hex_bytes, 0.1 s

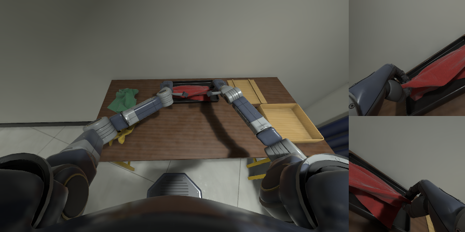R 252 570 571, -6 92 39, -4 -39 92, 1, tips 16 42 123, 21 58 126, 4 58 125, -13 52 122, -27 55 109. L -28 569 557, 3 92 39, 4 39 -92, 3, tips 16 -41 123, 21 -58 125, 4 -59 124, -12 -55 121, -28 -57 109. Base. Head 0 57. Camera 674, 0 84 54, 100 0 0

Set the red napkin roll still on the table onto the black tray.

802814845800800800FFF8008008008008008008008008008008008008008008007F97EF83D800800800FFF800800800800800800800800800800800800800800800800800800800800
